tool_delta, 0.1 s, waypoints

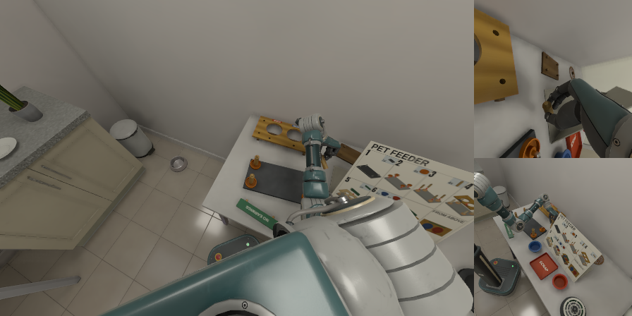R 400 640 375, 13 90 -42, 95 0 31, 14, tips 16 32 125, 24 62 126, 6 58 125, -10 43 56, -22 42 51. Base. Camera 725, 0 86 50, 100 0 0

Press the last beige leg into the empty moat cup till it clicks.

R485473488499541499486t501517495i498492498m500493497r500499501l501499501 B500500500
